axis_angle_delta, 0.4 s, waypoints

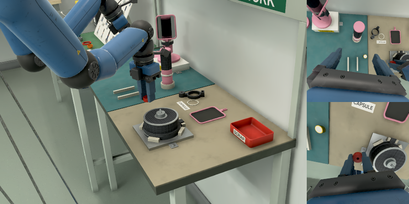R 466 128 84, 0 0 -100, 43 -90 0, 27. L 514 338 205, 48 -9 -87, -17 -99 0, 94. Base. Camera 118 -891 616, 30 84 -46, 92 -38 -8

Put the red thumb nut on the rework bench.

right position: 0.0 3.3 -5.0; rotation: 0.22 -0.22 0.95 2.1; gripper: 0.0
left position: 0.0 0.0 0.0
base: 0.0 0.0 0.0
